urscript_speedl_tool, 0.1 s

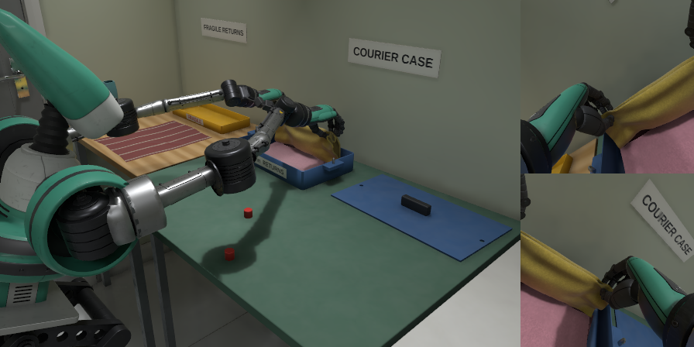R 191 486 1318, 42 85 31, 68 -52 51, 8, tips 16 39 123, 21 62 125, 4 62 125, -12 58 122, -28 60 109. L 65 483 1484, 42 85 32, -68 52 -52, 7, tips 16 -39 122, 22 -62 125, 4 -62 125, -12 -58 122, -27 -60 110. Base. Camera 601, -1 42 91, 100 2 0

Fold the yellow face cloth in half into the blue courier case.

speedl(in_tool([-0.013, -0.123, 0.063, 0.36, -0.06, -0.04]), a=5) # right
rq_move(255) # right
set_thumb([0.000, 0.000, 0.000]) # right
set_index([0.000, 0.000, 0.000]) # right
set_middle([0.000, 0.000, 0.000]) # right
set_ring([0.000, 0.000, 0.000]) # right
set_little([0.000, 0.000, 0.000]) # right
speedl(in_tool([-0.008, 0.118, 0.064, -0.39, 0.04, -0.03]), a=5) # left
rq_move(255) # left
set_thumb([0.000, 0.000, 0.000]) # left
set_index([0.000, 0.000, 0.000]) # left
set_middle([0.000, 0.000, 0.000]) # left
set_ring([0.000, 0.000, 0.000]) # left
set_little([0.000, 0.000, 0.000]) # left
set_base([0.000, 0.000, 0.00])
